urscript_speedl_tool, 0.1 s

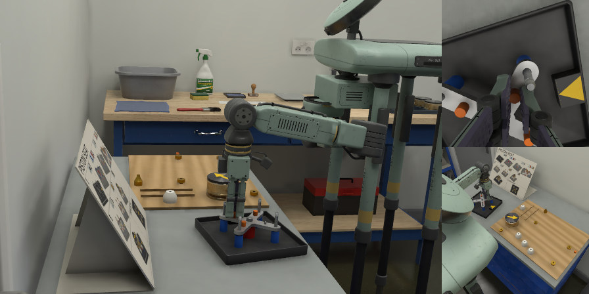R 59 491 1266, 0 100 0, -8 0 100, 9. Base. Camera 1415, 1 25 97, 100 -5 0

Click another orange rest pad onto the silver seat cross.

speedl(in_tool([0.000, 0.000, 0.026, 0.00, 0.00, 0.00]), a=5)
rq_move(255)
set_base([0.000, 0.000, 0.00])
